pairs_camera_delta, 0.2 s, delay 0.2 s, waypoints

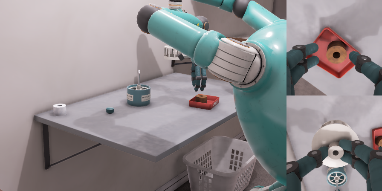R 132 -229 1700, -2 96 28, 77 19 -60, 15, tips 0 -16 145, 12 15 146, -12 16 146. L 213 -42 1551, 0 96 30, -16 -29 94, 48, tips 0 33 145, 12 -33 146, -12 -32 146. Base. Camera 1206, 2 -96 -28

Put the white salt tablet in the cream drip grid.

R: position x=+0 y=+0 z=+0 rotation rx=+0.0 ry=+0.7 rz=+0.1 grip=-14 thumb thumb_x=+0 thumb_y=+13 thumb_z=-5 index index_x=+0 index_y=-9 index_z=-3 middle middle_x=+0 middle_y=-11 middle_z=-4 | L: position x=-76 y=-22 z=-27 rotation rx=+1.8 ry=-16.3 rz=-5.5 grip=+16 thumb thumb_x=+0 thumb_y=+8 thumb_z=+0 index index_x=+0 index_y=-8 index_z=+0 middle middle_x=+0 middle_y=-8 middle_z=+0 | base forward=+0 left=+0 turn_left=+0.0
